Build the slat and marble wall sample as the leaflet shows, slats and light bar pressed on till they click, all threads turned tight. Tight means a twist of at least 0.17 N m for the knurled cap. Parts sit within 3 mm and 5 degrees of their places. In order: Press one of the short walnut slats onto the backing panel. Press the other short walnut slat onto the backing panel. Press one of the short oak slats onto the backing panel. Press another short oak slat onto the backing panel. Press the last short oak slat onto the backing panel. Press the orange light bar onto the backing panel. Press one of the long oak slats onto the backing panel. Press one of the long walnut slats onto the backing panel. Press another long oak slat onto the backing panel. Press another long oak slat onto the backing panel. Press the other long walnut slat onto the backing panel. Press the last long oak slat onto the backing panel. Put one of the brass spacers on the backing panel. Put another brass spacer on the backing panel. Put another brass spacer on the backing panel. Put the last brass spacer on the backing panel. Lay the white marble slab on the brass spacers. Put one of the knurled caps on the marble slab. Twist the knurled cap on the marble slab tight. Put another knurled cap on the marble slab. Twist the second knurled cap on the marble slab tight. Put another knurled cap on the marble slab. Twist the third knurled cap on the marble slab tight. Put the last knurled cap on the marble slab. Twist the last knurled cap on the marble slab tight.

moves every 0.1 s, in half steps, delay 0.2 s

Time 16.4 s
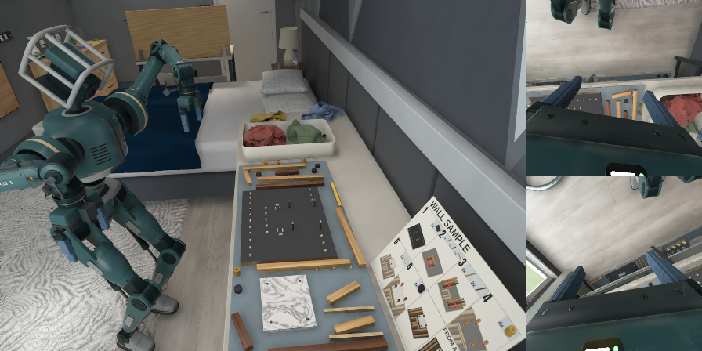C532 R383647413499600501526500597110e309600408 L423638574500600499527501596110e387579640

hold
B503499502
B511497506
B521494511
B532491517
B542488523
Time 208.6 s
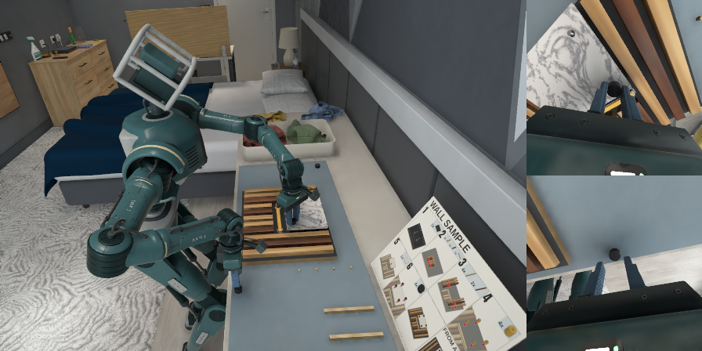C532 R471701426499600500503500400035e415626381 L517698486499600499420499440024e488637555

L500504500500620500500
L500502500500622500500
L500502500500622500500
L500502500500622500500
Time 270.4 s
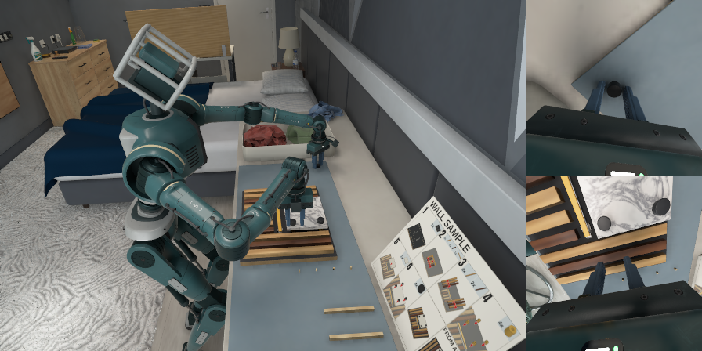C532 R516688470500600500600500502033e473648409 L556711603500600498426499433033e482641605

hold
hold
hold
hold
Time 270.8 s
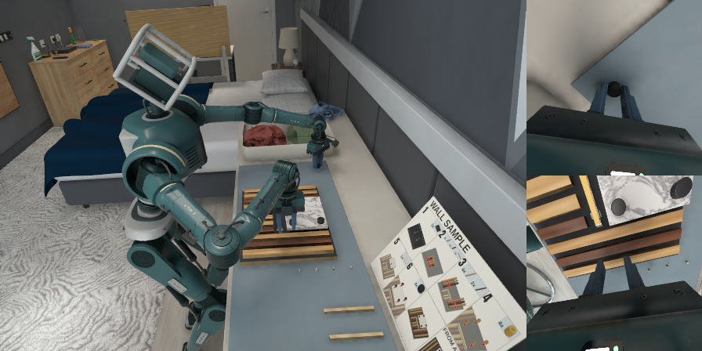C532 R510688466500600500600500502033e469647405 L556711603500600498426499433024e482641605

L500488497500498500500
L498464493500492500500
L497446476500476500500
L491438450500452500500
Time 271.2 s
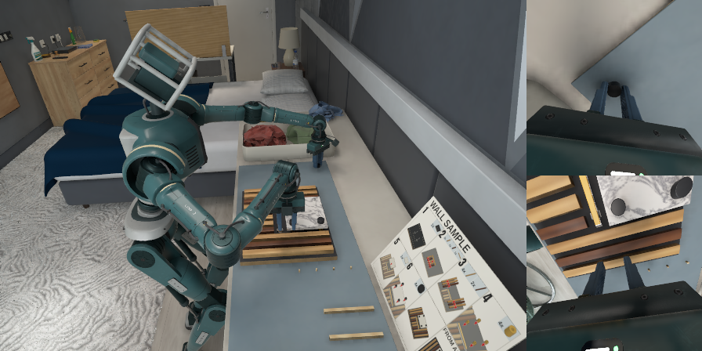C532 R511688466499600500600501502033e469648405 L556709602500600498426499432024e482641605

L488444429500432500500
L485454419500422500500
L487466415499416502500
L485474413499414502500
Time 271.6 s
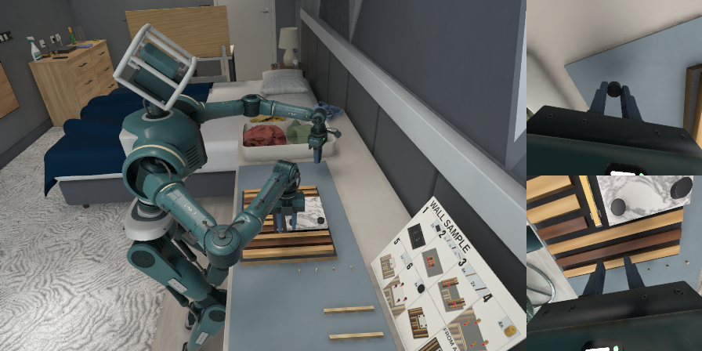C532 R510688466499600500600501502033e469648405 L554697591501600499457499410024e481634610

L485476410500414500500
L485480413500416500500
L485484413498416499500
L485488413498414499500
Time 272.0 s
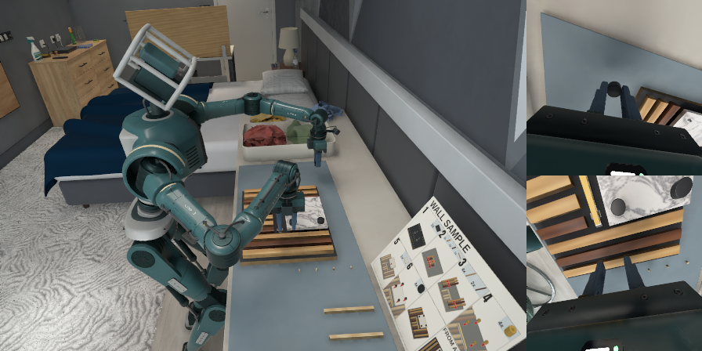C532 R511688466499600500600501502033e469648405 L551691572500600499518499402024e483631606

L485490413499414502500
L485492413499414502500
L485494413500414500500
L483496412500414500500
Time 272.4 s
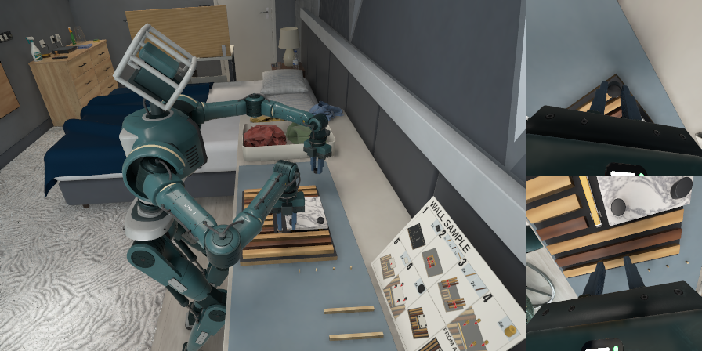C532 R510688466499600500600501502033e469648405 L547689554500600499573499431024e486630599

L483498412500412500500
L485504413499414502500
L487510417499418502500
L489516427500428500500
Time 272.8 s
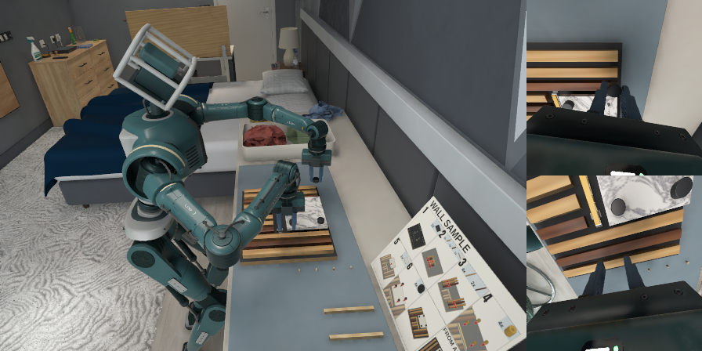C532 R511688466499600500600501502033e469648405 L544688535500600499599500488024e489630588

L492522445501446498500
L493528465500466500500
L496524483498482499500
L500512494
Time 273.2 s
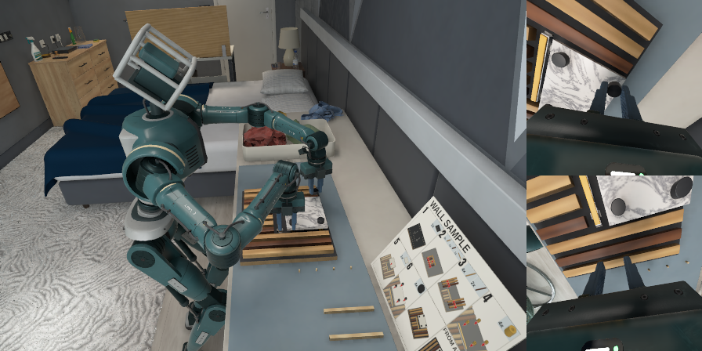C532 R510688466499600500600501502033e469648405 L542692521499600500594501534024e490632576

L500502500500498500500
hold
hold
L500504500
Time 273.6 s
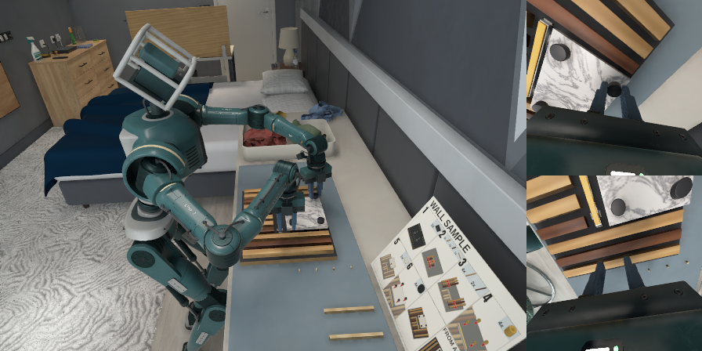C532 R510688466499600500600501502033e469648405 L541695520500600499592501539024e490634575

L500508500
L500510500
L500510500
L500510500
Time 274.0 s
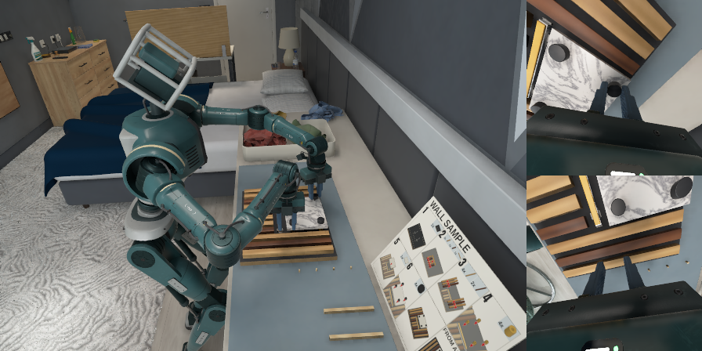C532 R511688466499600500600501502033e469648405 L541696520499600499592501539024e490634575

L500510500
L500508500
hold
hold
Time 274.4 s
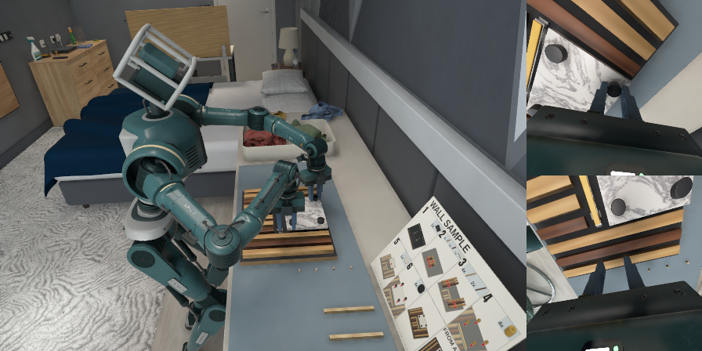C532 R510688466499600500600501502033e469648405 L541697520499600499592501539024e490635574

L500506500500548500500
L500506500500598500500
L500506500500620500500
L500506500500622500500
L500506500500622500500
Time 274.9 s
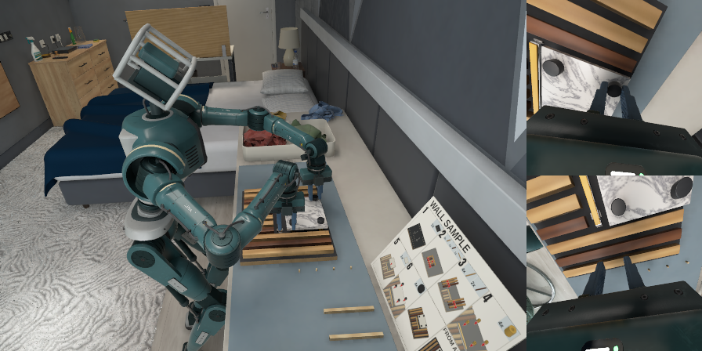C532 R510688466499600500600501502033e469648405 L541697520499600499600501507024e490635574

L500504500500622500500
L500504500500622500500
L500504500500622500500
L500504500500622500500
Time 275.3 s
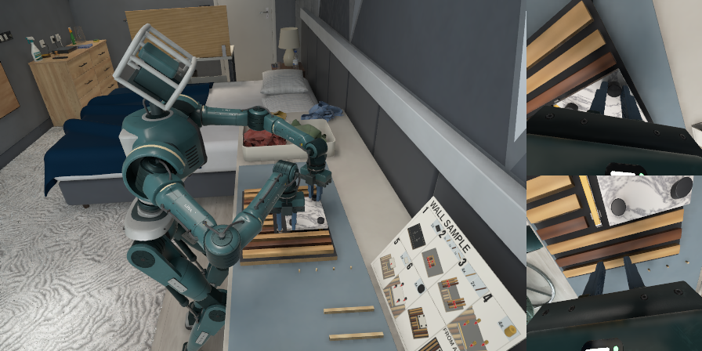C532 R510688466499600500600501502033e469648405 L541698520500600499568500427024e490635574

L500504500500622500500
L500504500500622500500
L500504500500620500500
L500504500500622500500
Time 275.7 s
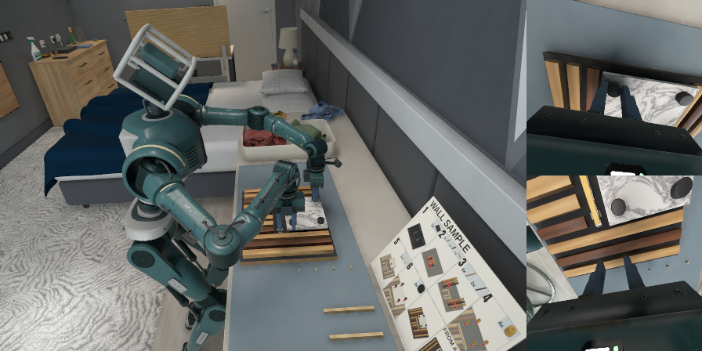C532 R510688466499600500600501502033e469648405 L541698520500600499486499401024e490635575

L500504500500622500500
L500504500500622500500
L500504500500622500500
L500504500500620500500
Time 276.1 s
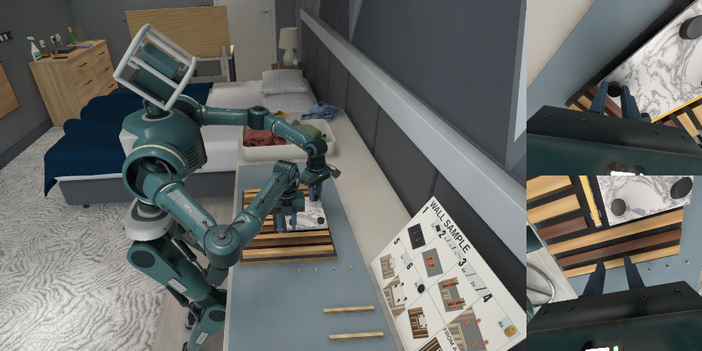C532 R510688466499600500600501502033e469648405 L541698520500600499414499448024e490635575

L500504500500620500500
L500504500500622500500
L500504500500622500500
L500504500500622500500
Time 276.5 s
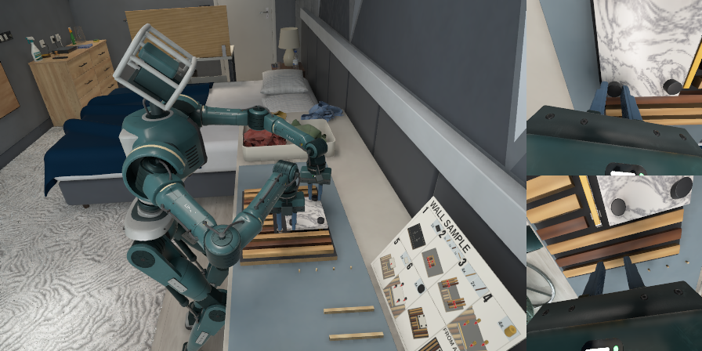C532 R510688466499600500600501502033e469648405 L541698520499600499406500533024e490635574

L500504500500622500500
L500504500500622500500
L500502500500622500500
L500502500500622500500
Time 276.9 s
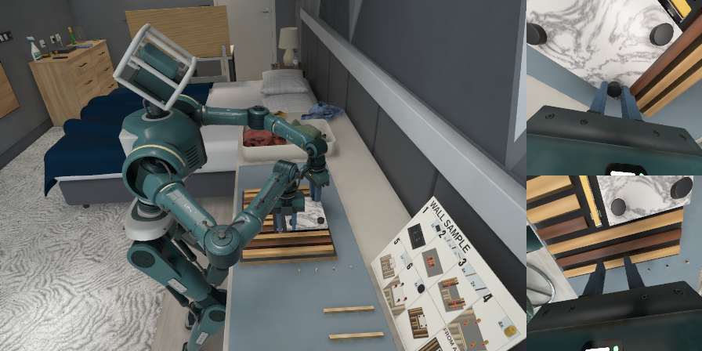C532 R510688466499600500600501502033e469648405 L541698520499600499466501594024e490635574

L500502500500612500510
L500502500500570500508
L500502500500526500500
hold
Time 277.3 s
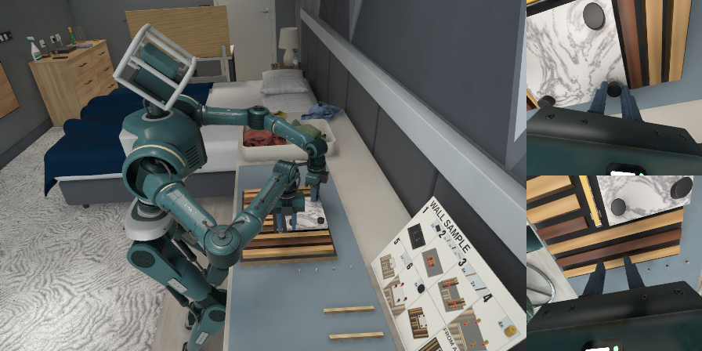C532 R510688466499600500600501502033e469648405 L541698520499600499550501586026e490635574

hold
hold
L500500500500450500500
L500500500500400500500
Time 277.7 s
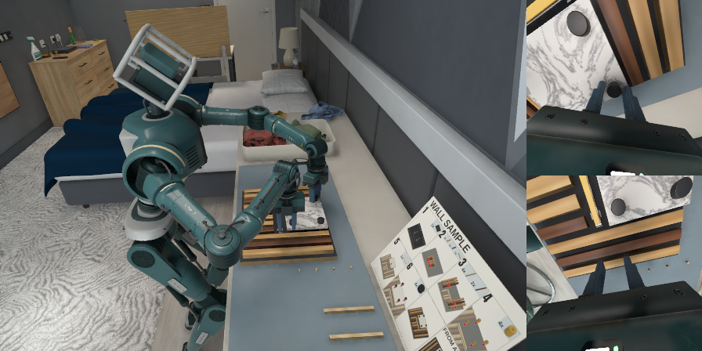C532 R511688466499600500600501502033e469648405 L541698520499600499560501580032e490635574

L500500500500380500500
L500500500500380500500
L500500500500378500500
L500500500500378500500
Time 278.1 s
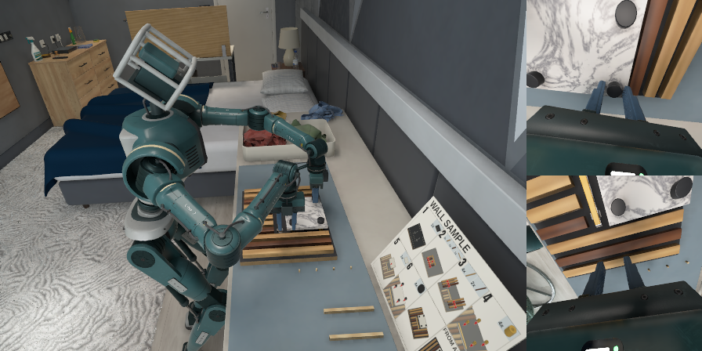C532 R511688466499600500600501502033e469648405 L541698520499600499495501600032e490635574

L500500500500378500500
L500500500500380500500
L500500500500380500500
L500500500500378500500
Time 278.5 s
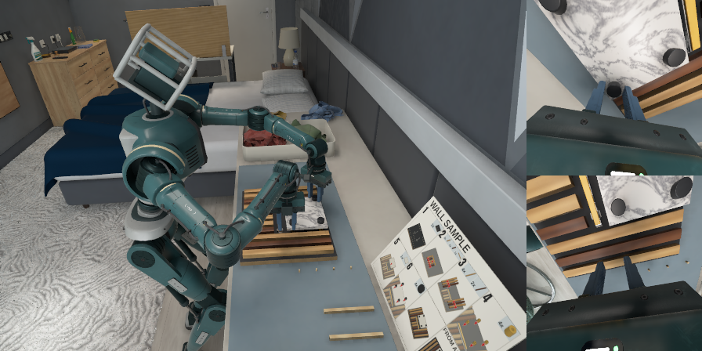C532 R511688466499600500600501502033e469648405 L541698520499600499419500559032e490635574

L500500500500378500500
L500500500500378500500
L500502500500378500500
L500502500500380500500
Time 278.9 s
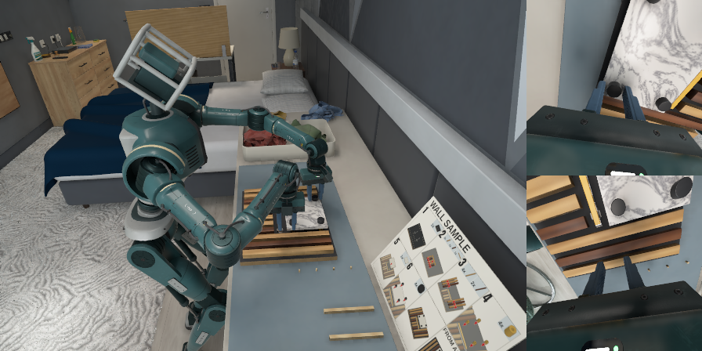C532 R511688466499600500600501502033e469648405 L541698520499600499404499473032e490635574

L500500500501378498500
L500498500501378498500
L500500500500380500500
L500500500500378500500
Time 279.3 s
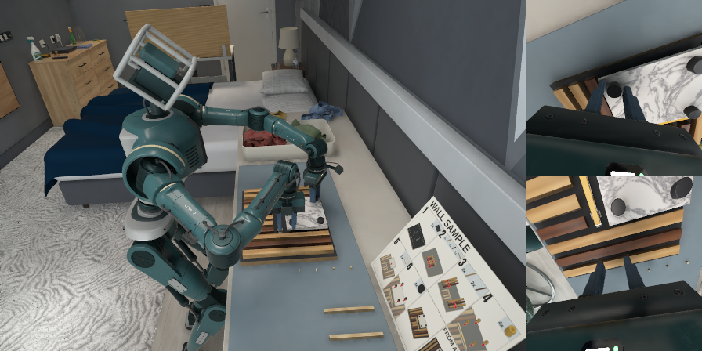C532 R511688466499600500600501502033e469648405 L541698520499600499461499408032e490635574

L500500500500378500500
L500500500500380500500
L500500500500378500500
L500500500500378500500
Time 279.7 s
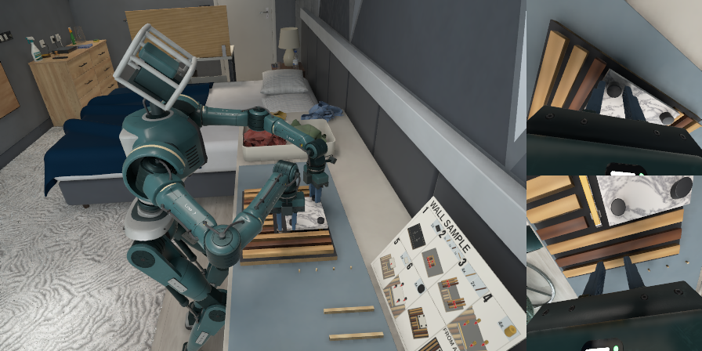C532 R511688466499600500600501502033e469648405 L541698520499600499547499412032e490636574

L500500500500378500500
L500500500500378500500e501494498
L500500500500378500500
L500500500500388500468
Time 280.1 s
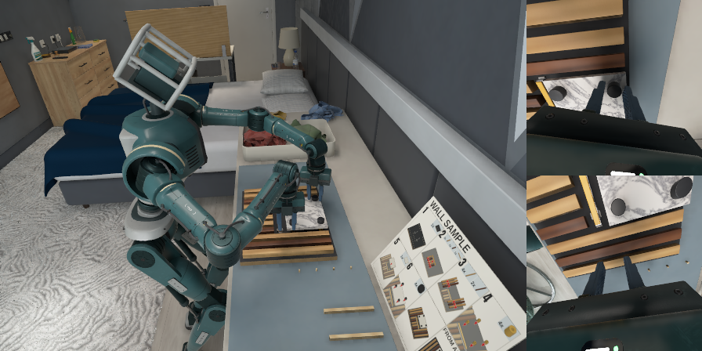C532 R510688466499600500600501502033e469648405 L541698520499600499598500482032e490636575

L500500500500430500500
L500500500500474500500
hold
hold
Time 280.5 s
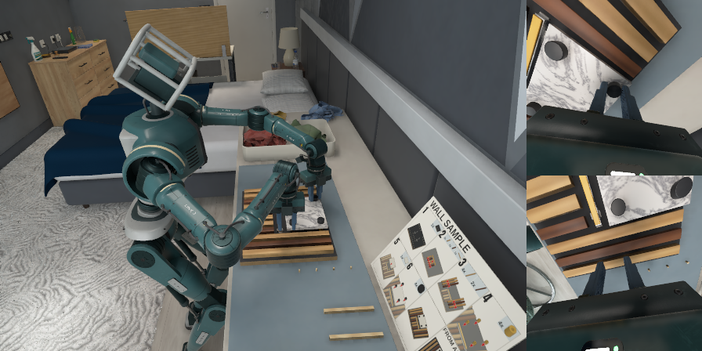C532 R511688466499600500600501502033e469648405 L541698520500600499589501545024e490635574

hold
L500500500500550500500
L500500500500600500500
L500500500500620500500
L500500500500620500500
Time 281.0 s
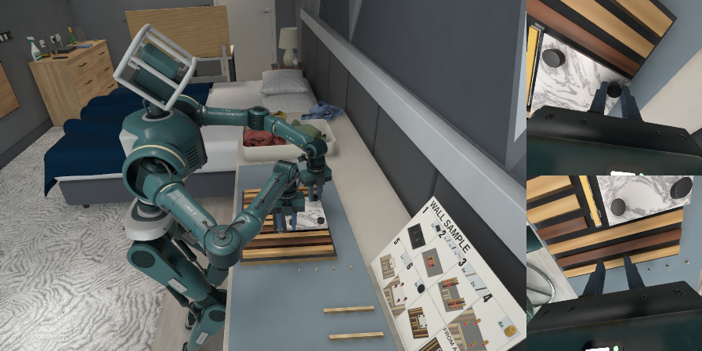C532 R511688466499600500600501502033e469648405 L541698520500600499597501523024e490635575

L500500500500622500500
L500500500500622500500
L500500500500622500500
L500500500500622500500
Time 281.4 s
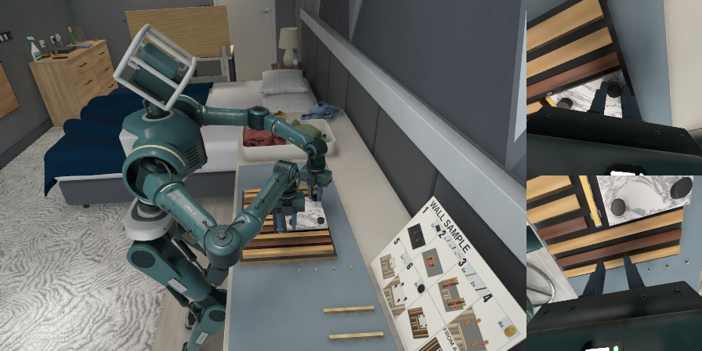C532 R511688466499600500600501502033e469648405 L541698520500600499579500438024e490635575

L500500500500622500500
L500500500500620500500
L500500500500620500500
L500500500500622500500
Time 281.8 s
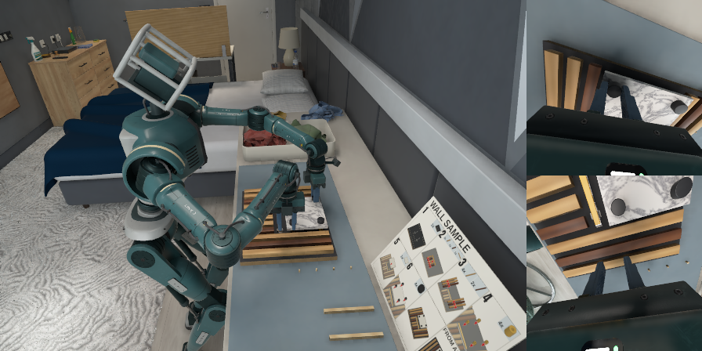C532 R510688466499600500600501502033e469648405 L541698520499600499501499400024e490635575

L500500500500624500500
L500500500500622500500
L500500500500620500500
L500500500500622500500
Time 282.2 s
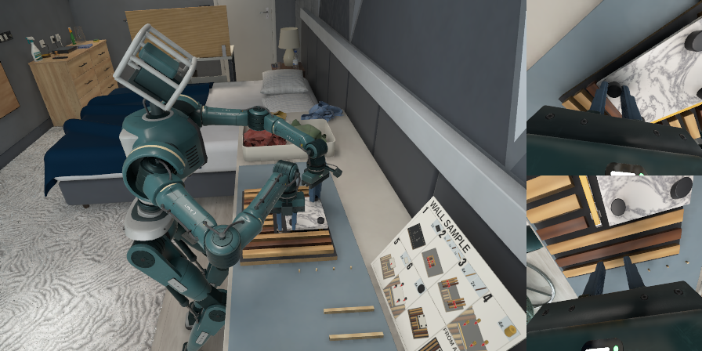C532 R511688466499600500600501502033e469648405 L541698520499600499422499437024e490635574

L500500500500622500500
L500500500500622500500
L500500500500622500500
L500500500500622500500
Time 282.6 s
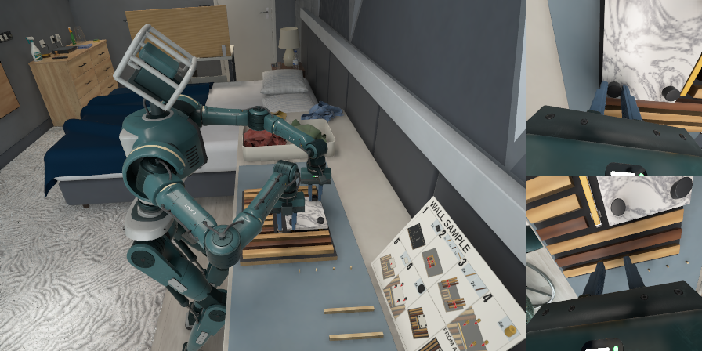C532 R511688466499600500600501502033e469648405 L541698520499600499402499521024e490635574

L500500500500620500500
L500500500500620500500
L500500500500622500500
L500500500500622500500
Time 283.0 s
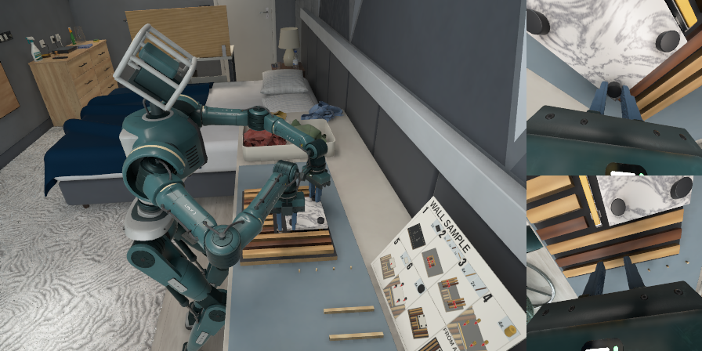C532 R511688466499600500600501502033e469648405 L541698520499600499455500589024e490635574

L500500500500622500500
L500500500500614500510
L500500500500572500508
hold
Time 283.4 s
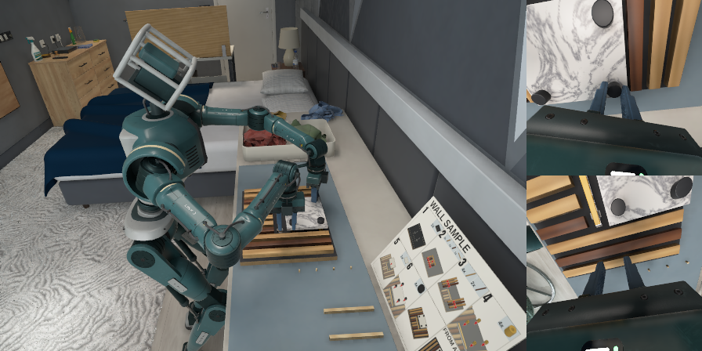C532 R511688466499600500600501502033e469648405 L541698520500600499542501591024e490635574

L500500500500504500500
hold
hold
L500500500500450500500
L500500500500400500500
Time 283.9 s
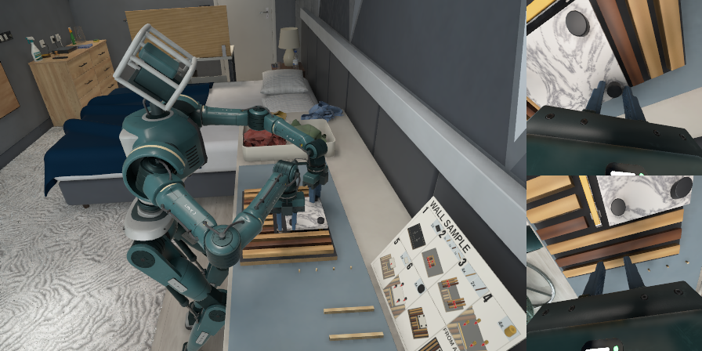C532 R511688466499600500600501502033e469648405 L541698520500600499561501580032e490635574

L500500500500380500500
L500500500500378500500
L500500500500378500500
L500500500500378500500
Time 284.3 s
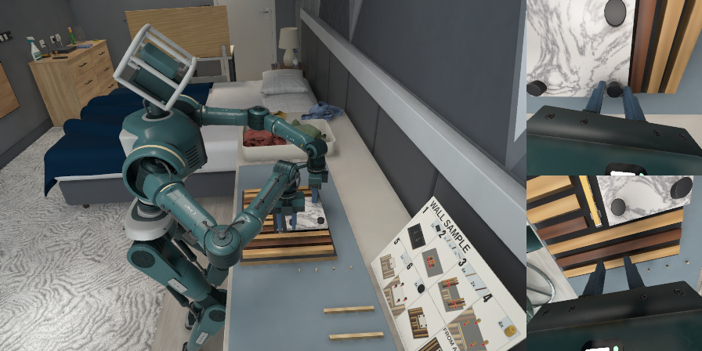C532 R511688466499600500600501502033e469648405 L541698520500600499508501600032e490635574

L500500500500378500500
L498500499500380500500
L498500499498378499500
L500500500498378499500
